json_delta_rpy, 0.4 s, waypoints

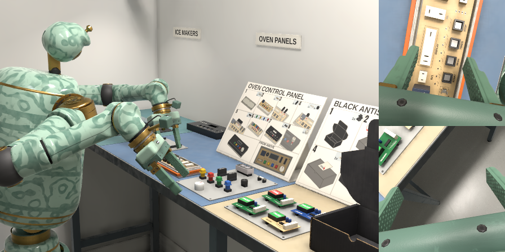R 228 -585 137, 53 -42 -74, -65 -76 -3, 110. L 485 -89 67, 0 -42 -91, -100 1 0, 60. Base. Camera -386 -1607 556, 52 82 -23, 85 -53 0

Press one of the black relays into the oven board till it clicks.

{"right": {"position": {"x": 1.1, "y": 0.1, "z": 0.8}}, "left": {"position": {"x": -24.2, "y": 74.3, "z": 40.0}, "rotation": {"roll": -0.5, "pitch": 0.9, "yaw": 0.0}, "grip": 0.90}}
